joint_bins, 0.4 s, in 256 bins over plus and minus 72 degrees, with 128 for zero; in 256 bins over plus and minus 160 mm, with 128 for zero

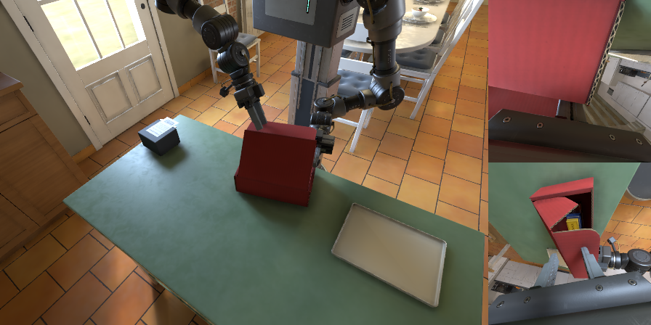R joints 92 -2 -108 95 -39 -5 65, 459 158 1016, 4 54 -84, -86 -41 -31, 44. L joints -19 18 -38 110 67 -1 5, 403 329 910, 90 43 -3, -43 90 1, 2. Torso joints 841. Camera 945 596 1509, -47 -52 -71, -70 72 -6

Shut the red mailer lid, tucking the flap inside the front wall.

122 125 125 115 132 131 119 102 128 128 128 128 128 128 128 0 128
